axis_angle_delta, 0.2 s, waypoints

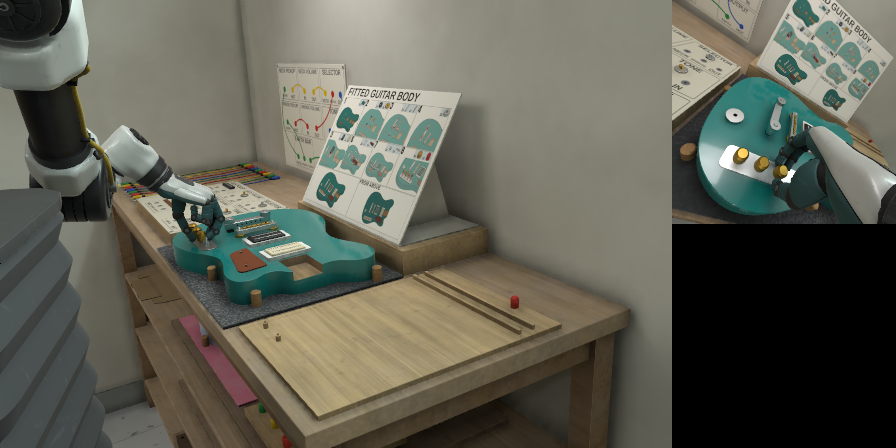R 584 -248 910, 7 -3 -100, 18 -98 4, 17, tips 15 31 124, 24 63 125, 6 63 125, -10 43 56, -22 42 51. Base. Camera -605 -383 1272, 95 -11 -30, -14 -99 -7

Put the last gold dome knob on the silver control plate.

position: 0.0 0.0 0.7; rotation: -0.62 -0.78 -0.12 0.1; gripper: 1.9; thumb: 0.0 -0.1 0.0; index: 0.0 0.0 0.0; middle: 0.0 0.2 0.0; ring: 0.0 -0.1 0.2; little: 0.0 -0.1 0.2
base: 0.0 0.0 0.0
